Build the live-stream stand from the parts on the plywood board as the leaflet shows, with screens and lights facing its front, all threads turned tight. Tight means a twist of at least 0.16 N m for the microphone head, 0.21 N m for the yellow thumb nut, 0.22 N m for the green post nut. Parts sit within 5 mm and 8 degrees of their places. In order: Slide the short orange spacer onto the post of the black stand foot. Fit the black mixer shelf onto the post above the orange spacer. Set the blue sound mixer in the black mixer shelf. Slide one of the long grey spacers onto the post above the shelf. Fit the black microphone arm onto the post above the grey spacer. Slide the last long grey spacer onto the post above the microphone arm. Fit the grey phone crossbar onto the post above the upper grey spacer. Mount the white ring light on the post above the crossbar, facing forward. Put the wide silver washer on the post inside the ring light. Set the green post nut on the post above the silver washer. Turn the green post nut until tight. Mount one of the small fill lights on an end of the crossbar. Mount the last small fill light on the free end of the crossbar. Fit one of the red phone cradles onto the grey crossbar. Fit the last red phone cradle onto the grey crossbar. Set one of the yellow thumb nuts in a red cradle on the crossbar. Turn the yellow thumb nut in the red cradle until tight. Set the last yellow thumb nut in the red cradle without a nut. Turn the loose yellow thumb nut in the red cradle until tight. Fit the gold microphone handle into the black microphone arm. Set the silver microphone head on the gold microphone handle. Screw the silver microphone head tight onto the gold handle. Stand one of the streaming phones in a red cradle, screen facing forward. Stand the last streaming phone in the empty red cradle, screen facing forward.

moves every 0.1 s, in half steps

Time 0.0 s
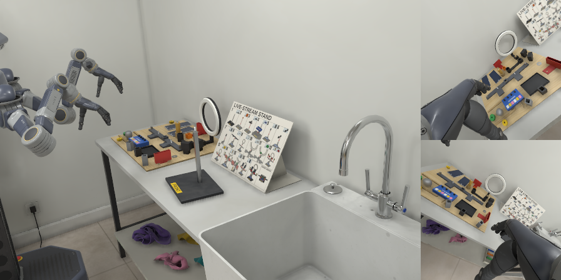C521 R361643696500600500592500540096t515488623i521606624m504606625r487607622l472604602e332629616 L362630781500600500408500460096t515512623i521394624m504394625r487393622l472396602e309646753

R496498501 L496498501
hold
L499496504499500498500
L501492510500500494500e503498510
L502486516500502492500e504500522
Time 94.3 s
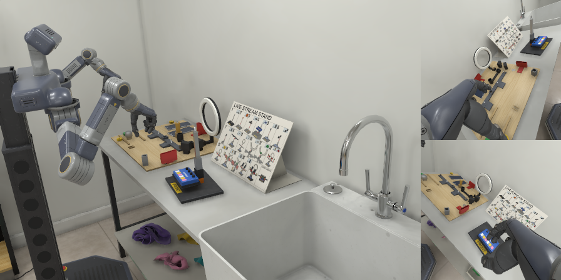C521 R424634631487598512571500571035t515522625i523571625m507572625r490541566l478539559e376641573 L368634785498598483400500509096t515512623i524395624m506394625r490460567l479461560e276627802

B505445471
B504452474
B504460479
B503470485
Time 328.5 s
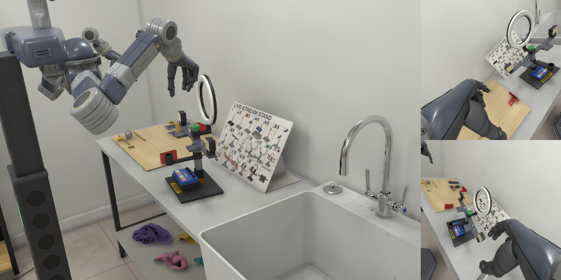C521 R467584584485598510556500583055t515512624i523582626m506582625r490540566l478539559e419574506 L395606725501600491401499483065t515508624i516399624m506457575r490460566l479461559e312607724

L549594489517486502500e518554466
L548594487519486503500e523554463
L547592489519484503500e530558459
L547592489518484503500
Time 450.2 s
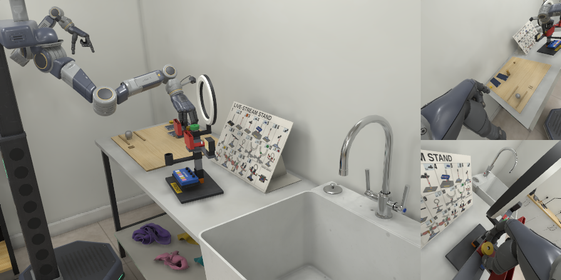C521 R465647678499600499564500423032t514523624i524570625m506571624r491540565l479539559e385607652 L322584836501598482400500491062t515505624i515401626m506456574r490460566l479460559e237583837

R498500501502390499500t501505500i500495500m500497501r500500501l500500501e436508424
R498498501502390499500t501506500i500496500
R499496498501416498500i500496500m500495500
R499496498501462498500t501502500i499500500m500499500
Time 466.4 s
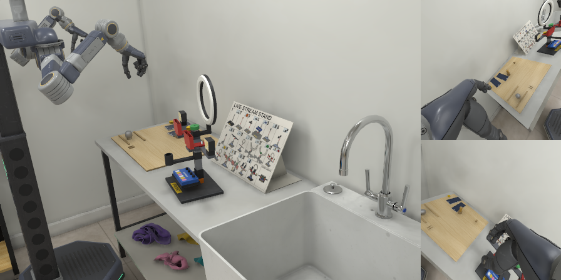C521 R412590691490599512574499567035t515522624i523571626m507572626r490541566l479539560e357582617 L322584836501598482400500491096t515512623i524394624m506393625r490460566l479460559e237583837

R465472508501468504500
R469474507502474501500
R476480504502480501500
R482488503501488502500
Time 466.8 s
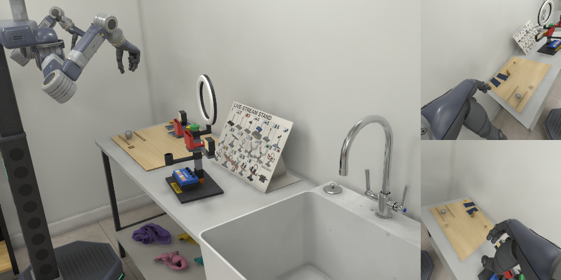C521 R405584693487599510559500581035t515522624i523571626m507572626r490541566l479539560e360581618 L322584836501598482400499491096t515512623i524394624m506393625r490460566l479460559e237583837

R490494501
R496498499
hold
hold
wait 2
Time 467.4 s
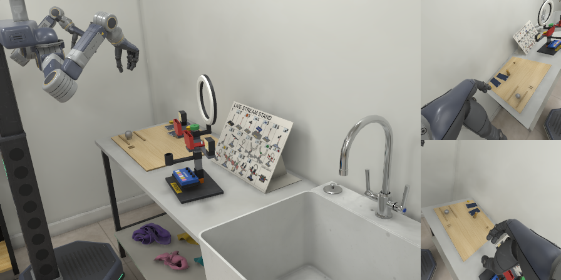C521 R404584693486598510558500582035t515522624i523571626m507572626r490541566l479539560e360581618 L322584836501598482400500491096t515512623i524394624m506393625r490460566l479460559e237583837

B500501494
B499502484
B498504472
B498505462
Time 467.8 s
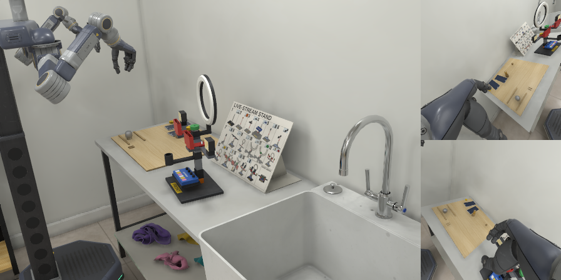C521 R402584687486598511563500578035t515522624i523571626m507572626r490541566l479539560e355581615 L328584834500598482400499497096t515512623i524394624m506393625r490460566l479460559e242583840

B498506452
B497508443
B497509436
B497509431
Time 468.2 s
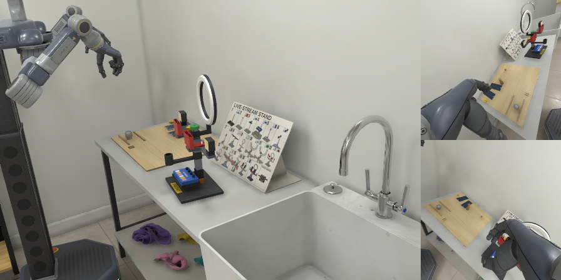C521 R391584669489598513576500565035t515522624i523571626m507572626r490541566l479539560e333581608 L345584828497598483401500516096t515512623i524394624m506393625r490460566l479460559e260583848

B496510427
B496511424
B496511423
B496510424
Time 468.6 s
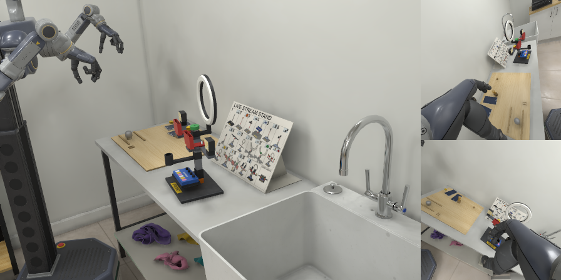C521 R372584650492598516589500546035t515522624i523571626m507572626r490541566l479539560e302581604 L365584815493598484408499538096t515512623i524394624m506393625r490460566l479460559e287583854

B497509427
B497509431
B497509437
B497508445
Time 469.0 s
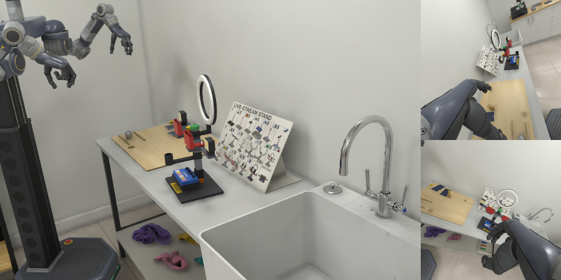C521 R355584638495598517596500529035t515522624i523571626m507572626r490541566l478539560e274581606 L378584802490598486416499555096t515512623i524394624m506393625r490460566l479460559e312583855

B498506455
B498504464
B499503475
B499502486
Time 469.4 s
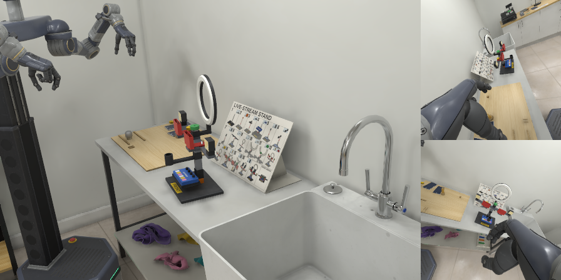C521 R343584633497598517598500517035t515522624i523571626m507572626r490541566l479539560e259581610 L385584792488598487423499564096t515512623i524394624m506393625r490460566l479460559e325583852

hold
hold
hold
hold
hold
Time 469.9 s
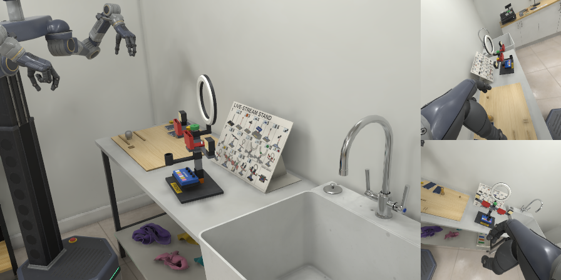C521 R342584632497598517599500517035t515522624i523571626m507572626r490541566l479539560e258581610 L385584792488598487423500564096t515512623i524394624m506393625r490460566l479460559e326583852

hold
hold
L501512510500496500500t500488501i500510501m500507500
L506528523500492500500t500483501i500515501m500512500
L514548536501488498500t500484501i500514501m500512500
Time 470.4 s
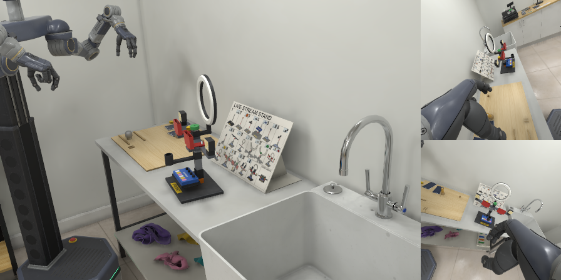C521 R342584632497598517599500517035t515522624i523571626m507572626r490541566l479539560e258581610 L386587794488598486422499562086t515503624i524404626m506400625r490460566l479460559e324586852

L522562548503482497500t500487500i500511500m500512500
L526572555503476497500t500486500i500512500m500512500e458546489
L527578559503470497500t500487500i500511500m500512500e463562477
L527580559505466496500t500495500i500511500m500512500e483586459
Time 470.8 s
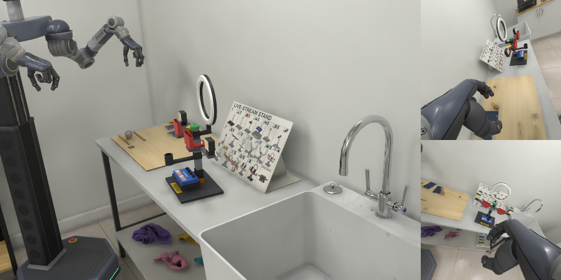C521 R342584633497598517599500517035t515522624i523571626m507572626r490541566l479539560e258581610 L392602806492599487412500547054t515486624i524419626m506415625r490460566l479460559e316598848

L528580557505464496500t500497500i500505500m500511500e497598443
L528578555506464498500t500498500i500504500m500505500e498588440
L526574555508464498500m500504500e501578437
L525570553508464498500t501500500i500502500m500501500e508574429
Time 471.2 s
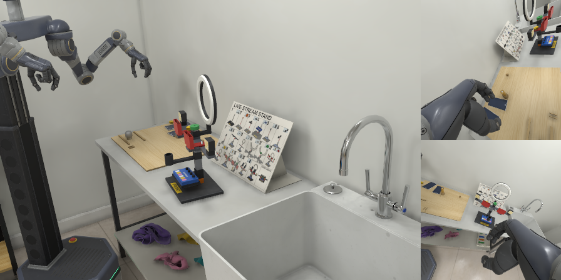C521 R342584632497598517599500517035t515522624i523571626m507572626r490541566l479539560e258581610 L399620818497599489402500522043t515482624i524425626m506424625r490460566l479460559e315617836

L523570552508462498500t500495499i500504499m500504499r500500499e514570423
L522570550508462500500t500499500i500501500m500501500r500500499e514560423
L524568549506462500500t500493499i500503499m500503499l500500499e508542440
L524568549506462500500t500501500i500498500m500499500r500500501l500501500e499526459
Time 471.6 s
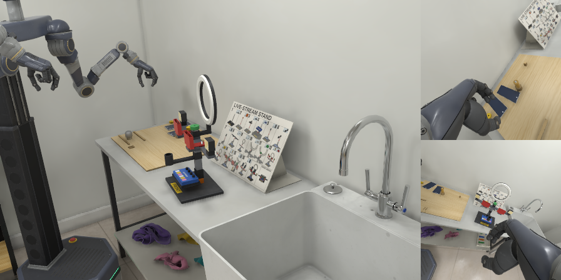C521 R342584632497598517599500517035t515522624i523571626m507572626r490541566l478539560e258581610 L404636829500600493400499493038t515480624i524427625m506427625r490460565l479460559e318630820

L523568552506464500500r500500501
L525568551506464500500t500503501m500498501
L526570551506462500500
L526572551508462500500
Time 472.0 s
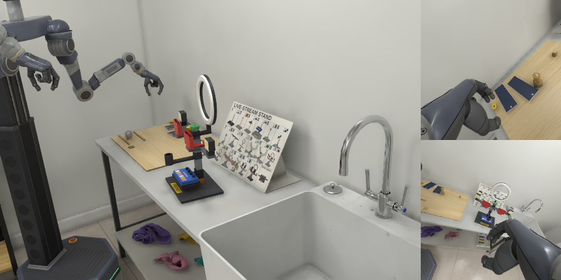C521 R342584632497598517599500517035t515522624i523571626m507572626r490541566l478539560e258581610 L410651840500600497406499466040t515481624i524426625m506425625r490460566l479461559e318633815

L527572553506462500500
L528574557506462500500
L531578558506464500500e525492510
L531580560504466501500e531486516
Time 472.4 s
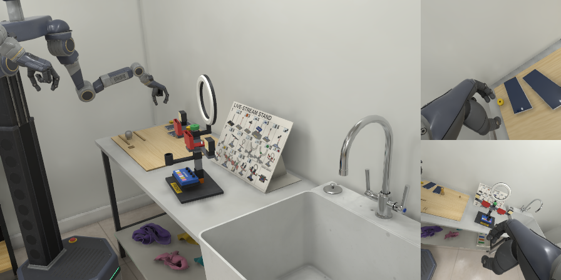C521 R342584632497598517599500517035t515522624i523571626m507572626r490541566l479539560e258581610 L416668852498600501419499442040t515481625i524426625m506425625r490460566l479461559e322633814

L531578560504468501500e540482518
L528574557504472501500
L526564549504478501500
L520548536504484499500
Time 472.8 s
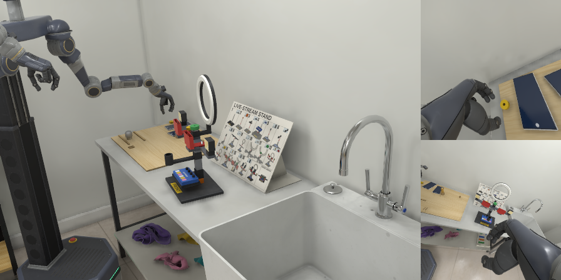C521 R342584633497598517599500517035t515522624i523571626m507572626r490541566l479539560e258581610 L422685864495600503432499426040t515481625i524426625m506425625r490460566l479461559e332628818

L513530525501490498500
L506512513
hold
L500498500
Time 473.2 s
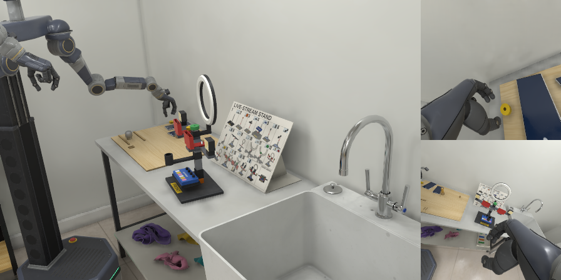C521 R342584633497598517599500517035t515522624i523571626m507572626r490541566l479539560e258581610 L424690868496600503436500424040t515481625i524426625m506425625r490460566l479461559e336627819

hold
hold
hold
hold
L499508498500502500500
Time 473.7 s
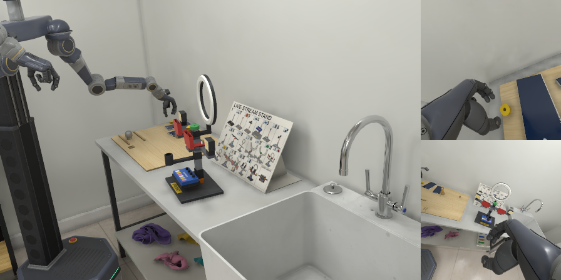C521 R342584633497598517599500517035t515522624i523571626m507572626r490541566l479539560e258581610 L424690868496600503435500424040t515481625i524426625m506425625r490460566l479461559e336627819

L503518495500504500500
L504526493500508500500
L506528490500510500500
L504526491500510500500
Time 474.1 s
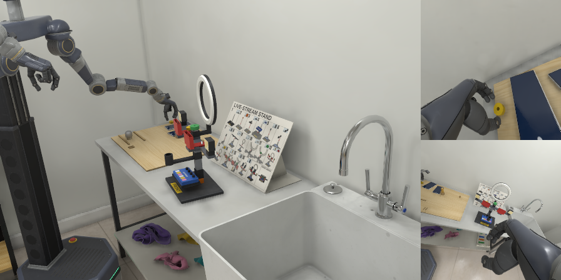C521 R342584632497598517599500517035t515522624i523571626m507572626r490541566l479539560e258581610 L426696866496600503431500428040t515481625i524426625m506425625r490460566l479461559e337626819

L501522496502508499500
L499520498
L499518498
L500508500
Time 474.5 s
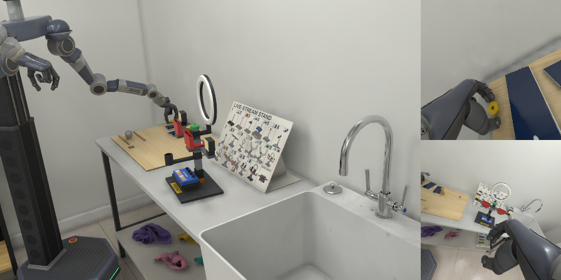C521 R342584632497598517599500517035t515522624i523571626m507572626r490541566l479539560e258581610 L426700865496600504429500430040t515481625i524426625m506425625r490460566l479461559e339626818

hold
hold
Lt500495500i500503500m500505500
Lt500494500i500504500
Lt500494500i500504500m500505500
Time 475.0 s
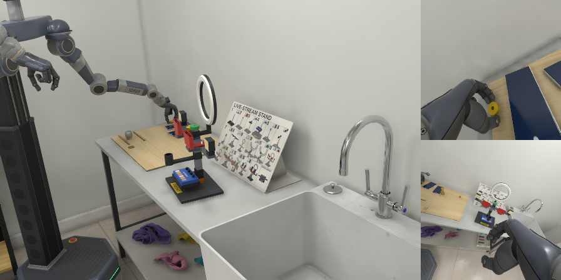C521 R342584632497598517599500517035t515522624i523571626m507572626r490541566l478539560e258581610 L426700865496600504429500430032t515476625i524429625m506430625r490460566l479461559e339626818

Lt500495500i500504500m500505500
Lt500495500i500504500m500505500
Lt500496500i500504500m500505500
Lt499500500i500504501m500501500
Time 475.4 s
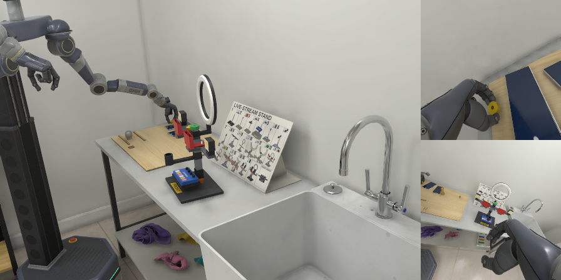C521 R342584632497598517599500517035t515522624i523571626m507572626r490541566l479539560e258581610 L426700865496600504429500430024t515473625i524433625m506433626r490460566l479461559e339626818

Li500504500
Li500505500
Lt500497499i500502499m500502499
Lt501491498i499503499m500504498r500500499
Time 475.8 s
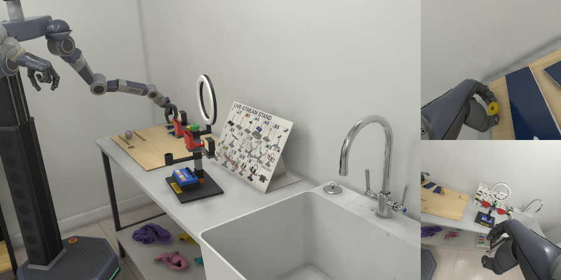C521 R342584632497598517599500517035t515522624i523571626m507572626r490541566l479539560e258581610 L426700865496600504429500430024t515474625i524436625m506434625r490460566l479461559e339626818

Lt501490498r500500497l501500498
Lm500504499
Lt501490498i500504499m500505499r500500497l501500497
Lt501489498i500505499r500500497l501500497
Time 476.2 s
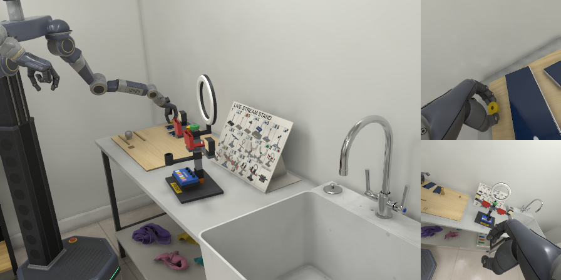C521 R342584632497598517599500517035t515522624i523571626m507572626r490541566l479539560e258581610 L426700865496600504429500430022t515472625i524436625m506434625r490460563l479461557e339626818

Lt501489497r500500497
Lr500500497l500500498
L498498501m499506498r500500497l500500498
L498488501
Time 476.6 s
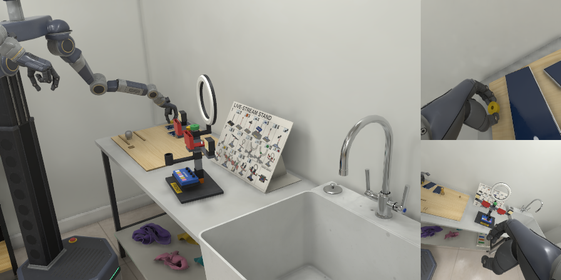C521 R342584632497598517599500517035t515522624i523571626m507572626r490541566l479539560e258581610 L426700865496600504429500430022t515472624i524436626m506434626r490460560l479461554e339626818

L498474501r500499497l500499498
L493464498500498500500
L488458493500494500500
L482454486500492500500e475510499
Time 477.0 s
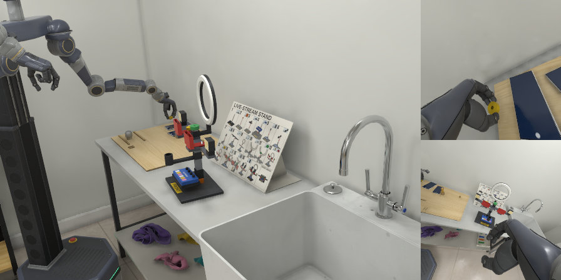C521 R342584633497598517599500517035t515522624i523571626m507572626r490541566l479539560e258581610 L425692864496600504431501427022t515472624i524436626m506434626r491460557l479460552e335628818

L476452480500490500500t501489497i499506498m500507497r499499499l500499499
L465450472500486500500t501487497i498507498m500508497
L459448466498482501500t501486496l500499499
L450442460498478501500r500498499l500499499
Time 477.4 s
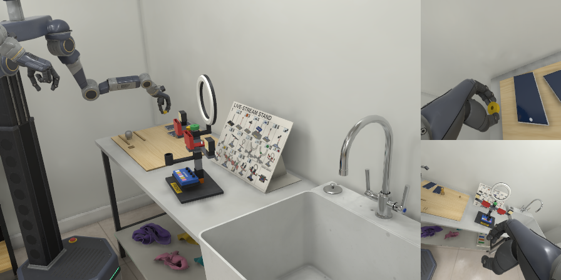C521 R342584633497598517599500517035t515522624i523571626m507572626r490541566l479539560e258581610 L417680858496600504440501420021t515472624i523436625m506435625r490459557l478459551e328632814

L439438452501474502500
L436436449501470502500
L436436449501470502500
L434438448499470502500
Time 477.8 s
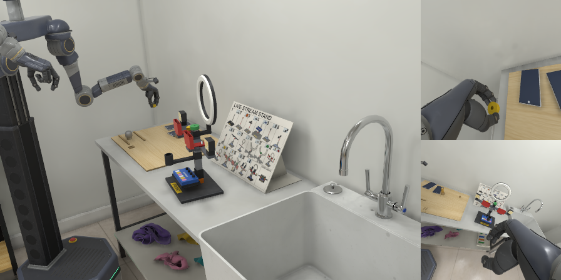C521 R342584632497598517599500517035t515522624i523571626m507572626r490541566l479539560e258581610 L403666846495600503459501409021t515472624i523436625m506435625r490457556l478458551e321637804

L434438448499472502500
L441442452501478502500e486508481
L447450459501482502500
L458462468498488501500
